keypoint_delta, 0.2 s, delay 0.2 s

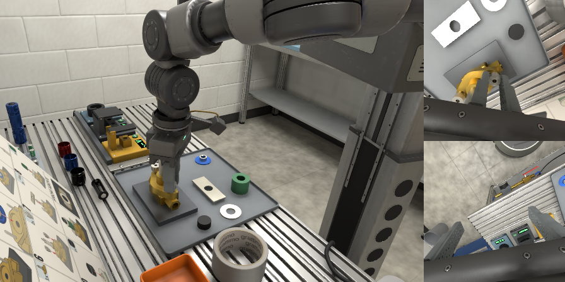R -48 195 1011, 0 100 0, 29 0 -96, 110. L -58 386 527, 0 100 0, -21 0 -98, 19. Base. Camera 1325, 3 48 88, 100 -6 0

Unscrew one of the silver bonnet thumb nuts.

R500500500 L500500499502500490499500511 B500500500
